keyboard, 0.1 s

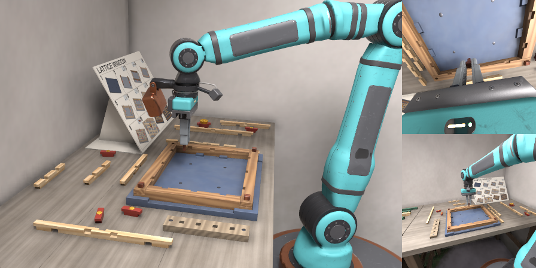R -31 357 1004, 0 100 -1, -17 -1 -99, 13. Camera 1264, 1 32 95, 100 -4 0

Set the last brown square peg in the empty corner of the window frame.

> a6 w22 x13
